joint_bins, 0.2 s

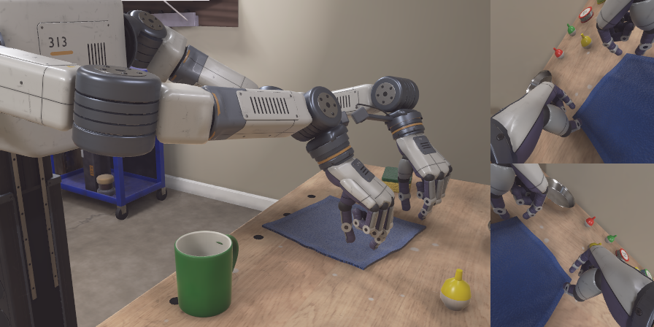R joints 82 -2 -95 68 -128 71 -104, 627 115 44, -5 0 -100, 100 3 -5, 12, tips 15 27 124, 15 66 126, 6 44 74, -10 40 66, -21 39 59. L joints 50 36 -32 73 59 -74 -17, 674 288 45, -4 3 -100, -85 53 5, 13, tips 15 -27 125, 15 -66 126, 6 -44 74, -10 -40 66, -22 -39 60. Torso joints 716. Base. Camera 817 -603 404, -48 82 -31, 86 50 1

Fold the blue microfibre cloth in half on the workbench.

123 126 125 122 125 122 128 33 128 128 128 128 128 128 128 128 128 128 128 128 128 128 128 126 125 128 120 128 133 123 34 128 128 128 128 128 128 128 128 128 128 128 128 128 128 128 128 128 128 128
